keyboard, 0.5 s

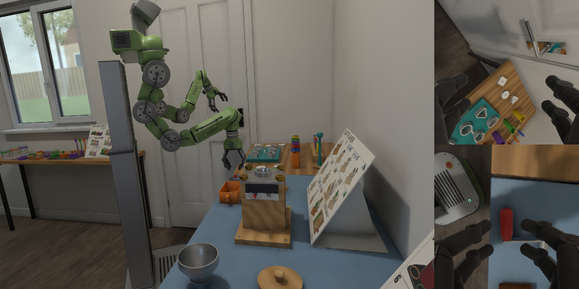R 56 399 1284, 0 100 0, 99 -1 -16, 36, tips 18 -26 147, 18 26 146, -18 26 147, -18 -26 147. L 12 138 1912, 44 81 39, 60 -59 54, 98, tips 19 57 147, 18 -57 147, -18 -57 147, -18 57 147. Base. Camera 466, -2 21 98, 100 8 0

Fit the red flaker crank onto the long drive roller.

R> d1 f32
